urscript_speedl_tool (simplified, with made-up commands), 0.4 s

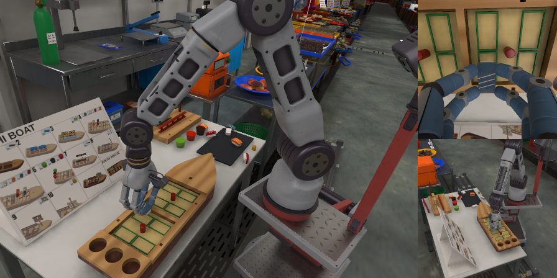R -137 580 567, 1 100 1, -47 1 -88, 21, tips 18 -19 146, 18 18 146, -18 18 146, -18 -19 146. Base. Camera 1507, 5 52 85, 100 -10 0

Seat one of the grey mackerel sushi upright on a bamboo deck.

speedl(in_tool([-0.001, 0.001, 0.058, 0.03, -0.01, -0.02]), a=5)
rq_move(242)
set_thumb([0.000, -0.010, 0.002])
set_index([0.000, 0.015, 0.005])
set_middle([0.000, 0.013, 0.003])
set_ring([0.000, -0.017, 0.003])
set_base([0.000, 0.000, 0.000])
